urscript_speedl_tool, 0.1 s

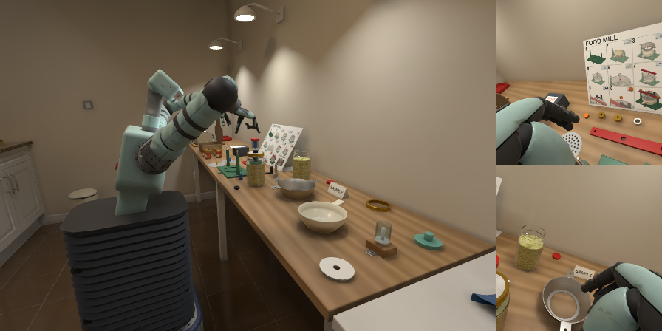R -3 109 1007, 0 94 35, 100 0 -2, 60, tips 13 -11 103, 13 87 104, 5 36 63. L -135 109 1433, 33 94 -9, -28 0 -96, 81, tips 13 10 103, 18 -89 104, 3 -90 105. Base. Camera 1210, -1 25 97, 100 2 0

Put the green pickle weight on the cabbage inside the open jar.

speedl(in_tool([0.000, 0.000, 0.000, 0.00, 0.00, 0.00]), a=5) # right
rq_move(65) # right
set_thumb([0.000, 0.000, 0.000]) # right
set_index([0.000, 0.000, 0.000]) # right
set_middle([0.000, 0.000, 0.000]) # right
speedl(in_tool([0.000, 0.000, 0.000, 0.00, 0.00, 0.00]), a=5) # left
rq_move(0) # left
set_thumb([0.000, 0.000, 0.000]) # left
set_index([0.000, 0.000, 0.000]) # left
set_middle([0.000, 0.000, 0.000]) # left
set_base([0.263, -0.027, -0.11])
